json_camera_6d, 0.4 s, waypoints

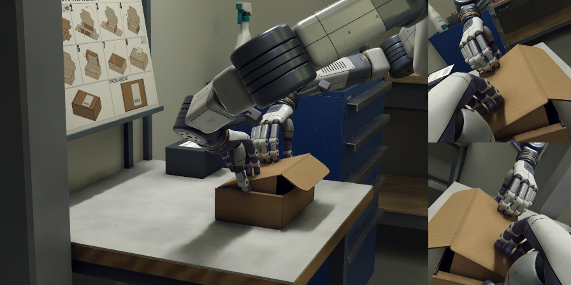R 151 36 1605, 6 98 -18, -55 -12 -82, 46, tips 15 18 124, 21 79 126, 4 79 125, -12 75 122, -27 77 110. L 72 74 1439, 33 86 38, -26 47 -84, 53, tips 15 -15 125, 21 -83 126, 4 -82 125, -13 -81 122, -28 -81 110. Base. Camera 477, 1 -98 -22
{"right": {"position": [0.151, 0.036, 1.605], "rotation": [0.830, -0.149, -0.537, -0.555, -0.118, -0.824], "gripper": 0.046, "thumb": [0.015, 0.018, 0.124], "index": [0.021, 0.079, 0.126], "middle": [0.004, 0.079, 0.125], "ring": [-0.012, 0.075, 0.122], "little": [-0.027, 0.077, 0.110]}, "left": {"position": [0.072, 0.074, 1.439], "rotation": [0.908, -0.177, -0.380, -0.260, 0.473, -0.842], "gripper": 0.053, "thumb": [0.015, -0.015, 0.125], "index": [0.021, -0.083, 0.126], "middle": [0.004, -0.082, 0.125], "ring": [-0.013, -0.081, 0.122], "little": [-0.028, -0.081, 0.110]}, "base": [0.000, 0.000, 0.000]}

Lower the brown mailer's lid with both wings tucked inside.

{"right": {"position": [0.154, 0.043, 1.609], "rotation": [0.843, -0.157, -0.514, -0.530, -0.081, -0.844], "gripper": 0.061, "thumb": [0.015, 0.010, 0.124], "index": [0.021, 0.084, 0.125], "middle": [0.004, 0.087, 0.126], "ring": [-0.012, 0.085, 0.122], "little": [-0.027, 0.087, 0.110]}, "left": {"position": [0.073, 0.081, 1.438], "rotation": [0.897, -0.171, -0.407, -0.298, 0.445, -0.844], "gripper": 0.060, "thumb": [0.015, -0.009, 0.125], "index": [0.021, -0.084, 0.126], "middle": [0.004, -0.085, 0.125], "ring": [-0.013, -0.085, 0.122], "little": [-0.028, -0.087, 0.110]}, "base": [0.000, 0.000, 0.000]}
